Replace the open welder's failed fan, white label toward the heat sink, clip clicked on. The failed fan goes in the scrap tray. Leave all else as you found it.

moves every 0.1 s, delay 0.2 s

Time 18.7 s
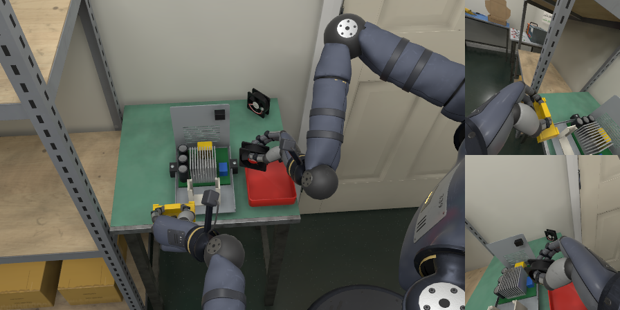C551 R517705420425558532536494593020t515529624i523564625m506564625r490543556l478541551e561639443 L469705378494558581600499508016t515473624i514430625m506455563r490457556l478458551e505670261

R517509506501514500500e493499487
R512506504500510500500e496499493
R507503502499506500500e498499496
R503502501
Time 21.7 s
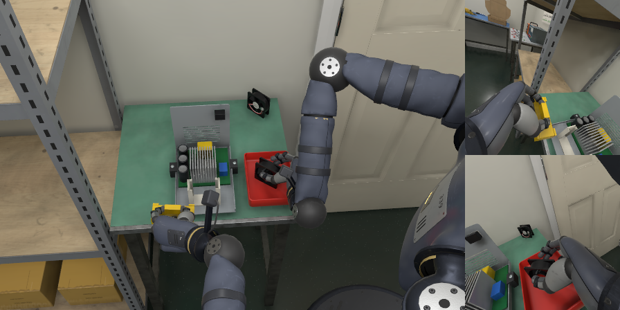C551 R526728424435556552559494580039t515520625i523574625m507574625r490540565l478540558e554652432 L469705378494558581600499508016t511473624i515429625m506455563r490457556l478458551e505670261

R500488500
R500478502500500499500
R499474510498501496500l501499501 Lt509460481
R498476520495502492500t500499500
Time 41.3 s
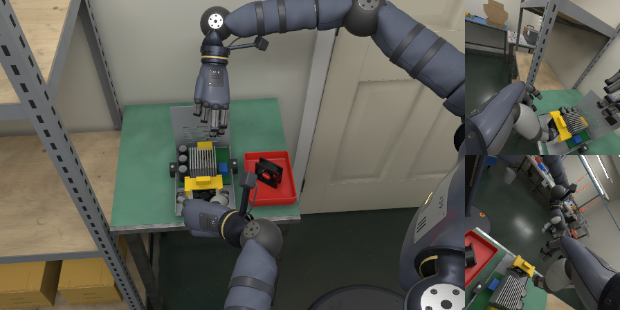C551 R491684421485598489509490401035t515522624i524571625m507572625r490540566l479539560e570630452 L486693380495558581600500506047t515496624i515411625m506457574r490460566l479461560e503668263

hold
hold
hold
hold
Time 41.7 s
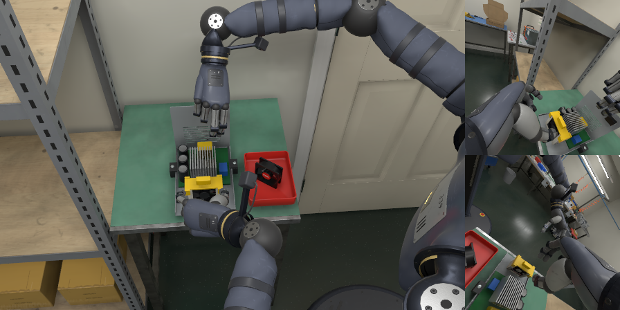C551 R491684421485598489509490401035t515522624i524571625m507572625r490540566l479539560e570630452 L486693380495558581600500506047t515496624i515411625m506457574r490460566l479461560e503668263

hold
hold
hold
hold
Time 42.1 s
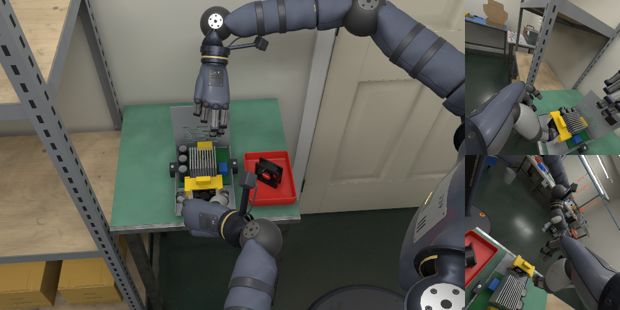C551 R491684422485598489509490401035t515522624i524571625m507572625r490540566l479539560e570630452 L486693380495558581600500506047t515496624i515411625m506457574r490460566l479461560e503668263

done
